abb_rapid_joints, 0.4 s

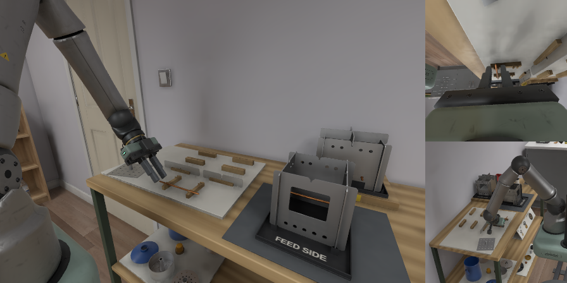R joints -48 31 -20 125 -33 51 -35, 393 65 38, 2 -66 -75, 100 3 0, 20. Torso joints 507. Base. Camera 36 -361 304, 81 52 -29, 54 -84 -2
MoveAbsJ [-48.2,31.1,-19.7,125.2,-33.5,51.5,-35.1], vmax, fine, tool0;
g_MoveTo 19.8;
Set_torso [506.9];
Set_base [0.0,0.0,0.0];

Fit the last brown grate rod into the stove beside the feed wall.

MoveAbsJ [-48.0,32.7,-19.5,125.2,-33.7,50.0,-34.2], vmax, fine, tool0;
